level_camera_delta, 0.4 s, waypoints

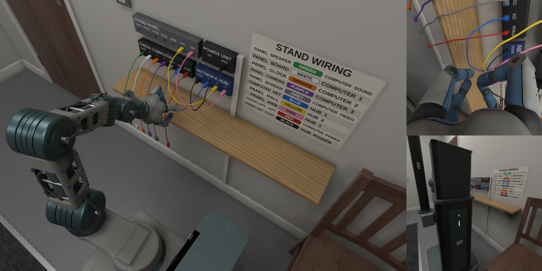R -134 775 718, 43 66 62, 89 -42 -17, 16, tips 0 -13 157, 21 0 125, 0 22 158, -22 0 158. Base. Camera 1693, 0 80 61, 100 0 0

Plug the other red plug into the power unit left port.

R441603497461440446501t500500500i500500500m500500500r500500500 B500500500
